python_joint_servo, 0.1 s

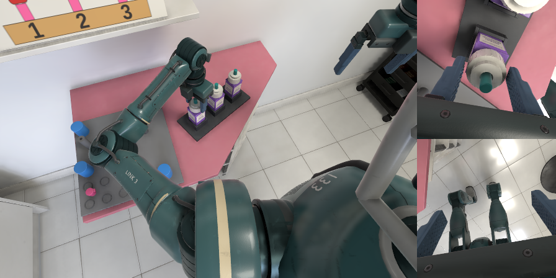R joints 128 38 -100 104 -57 97 -115, 392 -140 357, 0 0 -100, 0 -100 0, 110. L joints 58 47 -51 101 71 -107 3, 466 256 129, 0 -1 -100, -66 -75 0, 54. Torso joints 367. Base. Camera 54 235 705, 44 -2 -90, -4 -100 1
right.servo_j([2.242, 0.657, -1.743, 1.813, -1.001, 1.686, -1.999])
right.gripper.move(0.110)
left.servo_j([1.011, 0.818, -0.892, 1.766, 1.244, -1.868, 0.046])
left.gripper.move(0.054)
torso.move(0.367)
base.move(0.000, 0.000, 0.000)

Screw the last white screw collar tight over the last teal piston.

left.servo_j([0.980, 0.802, -0.846, 1.770, 1.217, -1.893, 0.465])
